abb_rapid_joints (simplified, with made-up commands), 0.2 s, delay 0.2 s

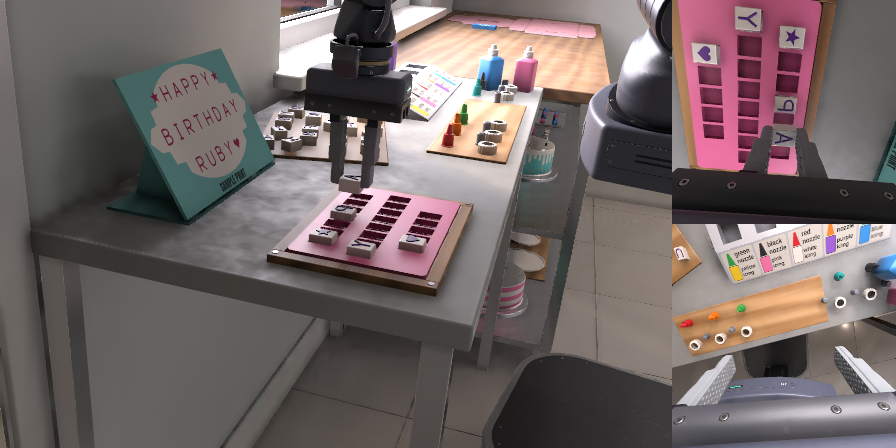R joints -27 13 4 105 -19 73 38, 365 -95 270, 0 0 -100, 0 -100 0, 110. L joints 25 31 -29 95 2 42 52, 358 529 56, 0 0 -100, 98 19 0, 25. Torso joints 492. Camera 16 1236 322, 42 -82 -39, -88 -48 6
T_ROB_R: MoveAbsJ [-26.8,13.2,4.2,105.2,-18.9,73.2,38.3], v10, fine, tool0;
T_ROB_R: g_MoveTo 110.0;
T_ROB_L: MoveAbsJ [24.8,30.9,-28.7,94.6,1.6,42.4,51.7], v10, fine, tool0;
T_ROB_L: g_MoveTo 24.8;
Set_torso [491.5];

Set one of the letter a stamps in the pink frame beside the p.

T_ROB_L: MoveAbsJ [26.1,31.9,-28.2,94.0,2.1,41.7,50.5], v30, fine, tool0;
T_ROB_L: g_MoveTo 15.8;
